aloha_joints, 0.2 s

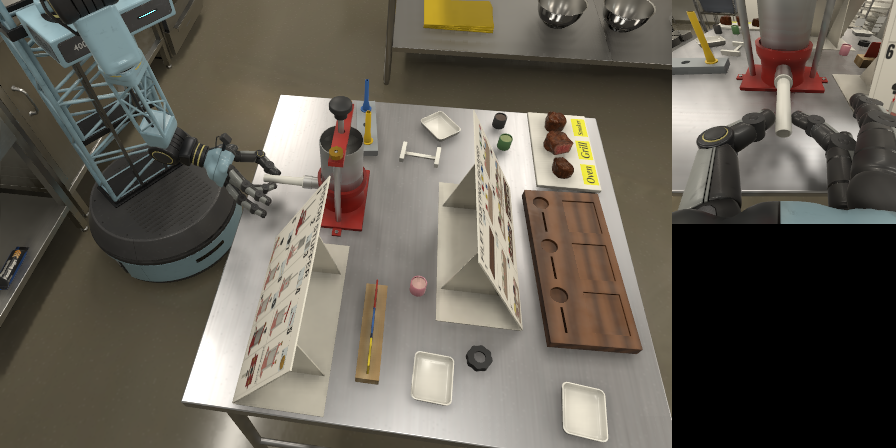R joints 13 66 6 125 139 74 -102, 703 100 56, 77 54 -33, 57 -82 0, 20, tips 0 -24 174, 30 94 177, 0 19 177, -30 94 176. Torso joints 566. Base. Camera 1443 -373 1024, -42 41 -81, 72 70 -2
[0.229, 1.157, 0.108, 2.174, 2.418, 1.299, -1.776, 0.13, 0.000, -0.024, 0.174, 0.030, 0.094, 0.177, 0.000, 0.019, 0.177, -0.030, 0.094, 0.176, 0.566, 0.000, 0.000, 0.000]

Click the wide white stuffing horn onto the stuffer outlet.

[0.254, 1.160, 0.085, 2.214, 2.384, 1.338, -1.794, 0.19, 0.000, -0.029, 0.175, 0.030, 0.107, 0.170, 0.000, 0.026, 0.177, -0.030, 0.106, 0.170, 0.566, 0.000, 0.000, 0.000]
